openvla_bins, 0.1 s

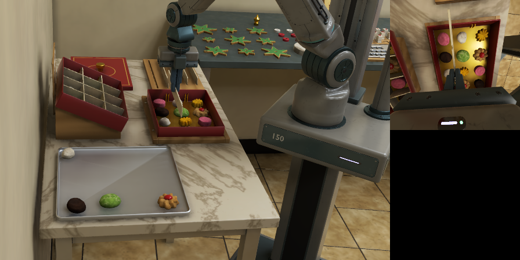R -59 -127 1634, -10 86 49, 98 -1 22, 2. Base. Camera 755, 10 -88 -47

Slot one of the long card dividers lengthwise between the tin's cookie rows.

128 133 128 129 128 128 2 128 128 128
